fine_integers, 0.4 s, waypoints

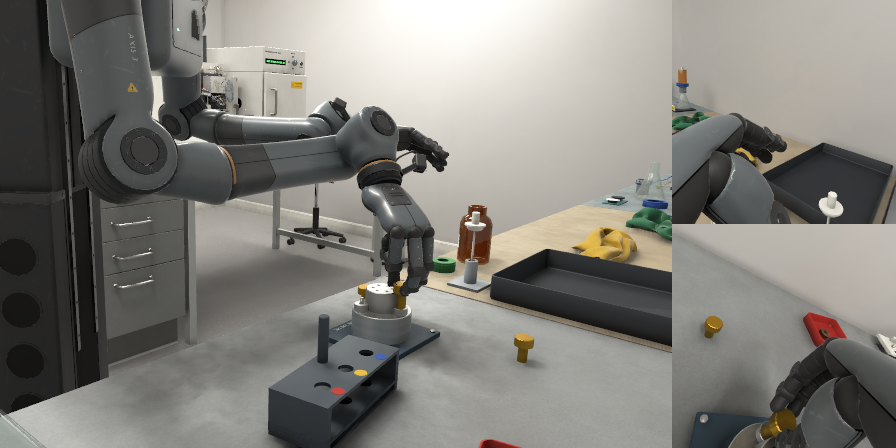R 474 -212 94, 1 0 -100, 35 -94 0, 13, tips 6 32 122, 25 58 123, 6 65 125, -13 40 62. L 543 153 215, 43 -64 -64, -90 -29 -32, 96, tips 17 13 122, 29 -106 123, 6 -107 125, -18 -107 121. Base. Camera 340 -972 337, 4 98 -21, 100 -3 4
47361,-21217,9439,-30908,-5619,-139,1293,592,3203,12169,2453,5792,12296,560,6500,12486,-1318,4004,6208,54274,15268,21488,20195,-17180,12034,9600,1684,1263,12196,2906,-10595,12350,560,-10687,12460,-1799,-10704,12098,0,0,0

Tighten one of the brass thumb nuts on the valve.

47064,-21360,9626,-31455,-1154,-54,22,2452,4822,11708,2462,5604,12217,560,5339,12049,-1321,4054,5772,54142,15198,21566,20186,-17194,12049,9600,1683,1261,12197,2905,-10594,12350,560,-10686,12460,-1800,-10705,12098,-6,0,-2
